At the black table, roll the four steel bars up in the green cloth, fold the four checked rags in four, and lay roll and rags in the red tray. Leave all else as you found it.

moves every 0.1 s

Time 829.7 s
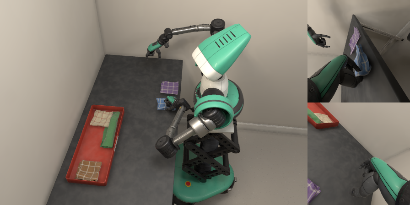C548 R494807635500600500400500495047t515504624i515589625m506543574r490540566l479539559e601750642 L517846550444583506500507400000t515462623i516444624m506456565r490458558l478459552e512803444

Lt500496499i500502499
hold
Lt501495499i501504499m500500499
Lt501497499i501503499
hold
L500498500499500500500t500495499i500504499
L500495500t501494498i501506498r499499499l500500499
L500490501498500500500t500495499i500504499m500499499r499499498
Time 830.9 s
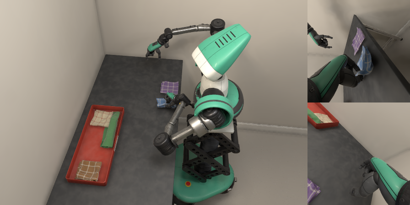C548 R494807635500600500400500495047t515504624i515589625m506543574r490540566l479539559e601750642 L516839550444583503500504400000t515461623i516445624m506455565r490458557l479459552e509801447

L497475506499501500500
L498474507e490487510
L497474507500501500500e491486510
L495474506
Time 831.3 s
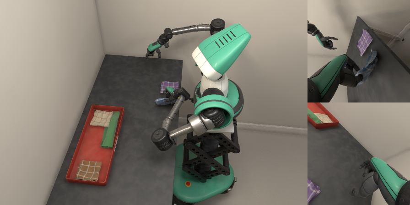C548 R494807635500600500400500495047t515504624i515589625m506543574r490540566l479539559e601750642 L515828553444583504499504400000t515461623i516445624m506455565r490457558l479459552e506797451

L493475504501501500500
L490475501501502500500
L487476499502502500500
L485476497502502500500
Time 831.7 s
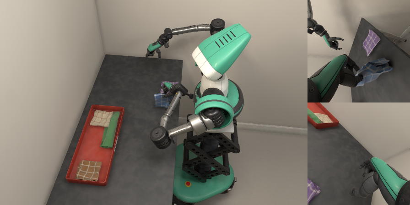C548 R494807635500600500400500495047t515504624i515589625m506543574r490540566l479539559e601750642 L511818554444583507496505400000t515461623i516445624m506455565r490457558l479459552e504792450

L484476497503502499500
L484476497503503499500
L485477497503503500500
L486479497502502500500
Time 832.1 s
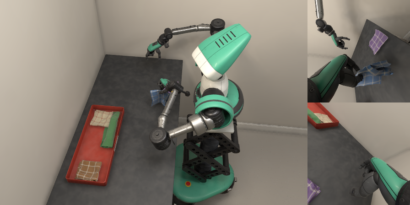C548 R494807635500600500400500495047t515504624i515589625m506543574r490540566l479539559e601750642 L505809553445583512492509401000t515461623i516445624m506455565r490457558l479459552e503787445

L488484497501501500500
L492488498501501500500
L495493499
hold
